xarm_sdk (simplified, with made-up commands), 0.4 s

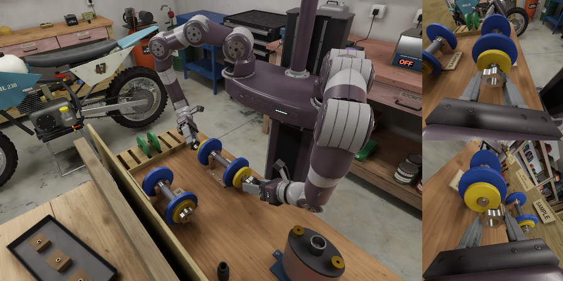R 299 -225 916, 45 84 -30, 56 -1 83, 49. L 312 86 911, 1 -89 -45, -95 14 -29, 46. Base. Camera 785 401 1554, -54 -57 -62, -70 71 -5
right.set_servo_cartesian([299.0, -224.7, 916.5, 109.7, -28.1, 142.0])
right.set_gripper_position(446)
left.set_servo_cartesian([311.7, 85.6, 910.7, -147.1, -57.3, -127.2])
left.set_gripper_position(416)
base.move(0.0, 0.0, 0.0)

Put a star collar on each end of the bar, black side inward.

right.set_servo_cartesian([278.2, -218.2, 911.0, 107.0, -31.7, 144.5])
right.set_gripper_position(356)
left.set_servo_cartesian([313.1, 81.4, 911.7, -147.8, -61.1, -125.9])
left.set_gripper_position(325)
base.move(-0.1, -0.1, 0.0)
